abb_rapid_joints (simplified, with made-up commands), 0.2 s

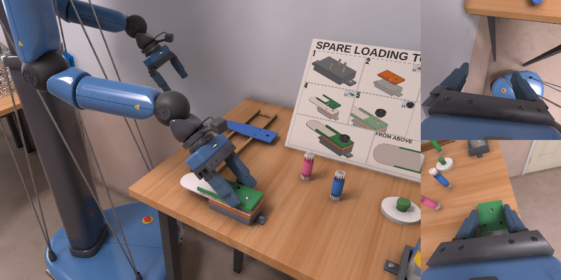R joints 12 -10 98 -15 -40 -160, 516 -348 909, 69 -32 -65, -42 -91 0, 57. L joints 4 -52 128 10 -42 145, 244 201 915, 57 -8 -82, -38 -91 -18, 94. Torso joints 800. Base. Camera 536 -882 1367, -13 84 -53, 99 15 -1
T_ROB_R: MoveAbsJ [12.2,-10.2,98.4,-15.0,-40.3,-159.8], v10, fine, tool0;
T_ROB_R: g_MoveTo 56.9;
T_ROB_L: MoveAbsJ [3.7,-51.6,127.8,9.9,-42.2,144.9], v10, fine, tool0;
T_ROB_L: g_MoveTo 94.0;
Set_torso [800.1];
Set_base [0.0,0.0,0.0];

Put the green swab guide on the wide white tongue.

T_ROB_R: MoveAbsJ [12.0,-10.0,98.0,-14.9,-41.1,-159.9], v20, fine, tool0;
T_ROB_R: g_MoveTo 41.9;
T_ROB_L: MoveAbsJ [3.6,-51.7,127.8,9.8,-42.2,145.2], v10, fine, tool0;
Set_base [0.0,0.1,0.0];
